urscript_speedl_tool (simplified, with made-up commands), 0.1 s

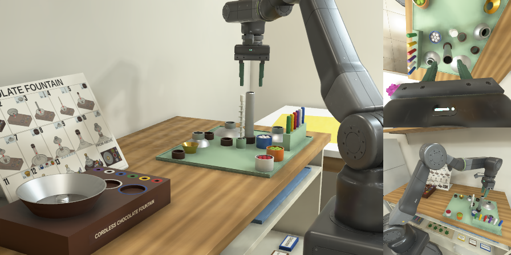R 194 245 1644, 0 100 0, -99 0 14, 49. Base. Camera 1296, 0 23 97, 100 0 0

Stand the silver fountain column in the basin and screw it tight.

speedl(in_tool([-0.006, 0.003, 0.001, 0.00, 0.00, 0.00]), a=5)
rq_move(141)
set_base([0.000, 0.000, 0.00])
